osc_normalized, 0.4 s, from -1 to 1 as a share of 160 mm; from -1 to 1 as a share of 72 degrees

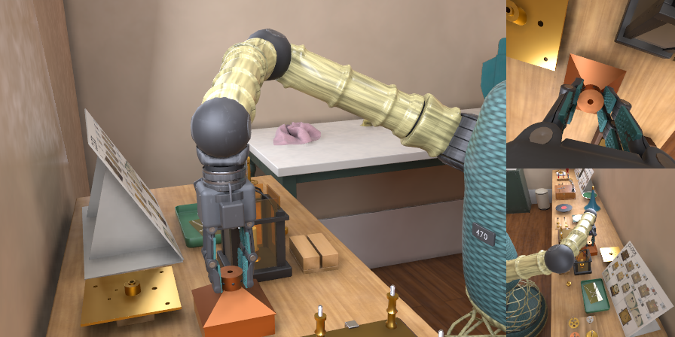R 715 60 87, 0 1 -100, -100 -1 0, 36. Camera 846 747 462, -24 -93 -28, -97 26 -4

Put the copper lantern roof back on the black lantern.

[0.000, -0.001, 0.045, 0.000, 0.000, 0.000, 1.00]
